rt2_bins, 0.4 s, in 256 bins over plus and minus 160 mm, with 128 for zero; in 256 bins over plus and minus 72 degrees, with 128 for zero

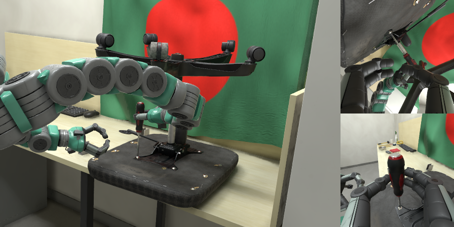R 783 -345 240, 44 87 -25, 89 -45 -1, 25, tips 0 -21 144, 12 21 146, -12 20 146. L 683 -266 156, 75 -65 -13, 57 53 63, 12, tips 0 15 129, 12 -14 130, -12 -14 130. Camera -406 -931 591, 90 36 -25, 39 -92 7

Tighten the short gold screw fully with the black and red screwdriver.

0 127 129 128 128 128 102 234 128 128 128 128 128 128 128 128 128 128 128 128 128 128 128 230 128 128 128 128 128 128 128 128 128
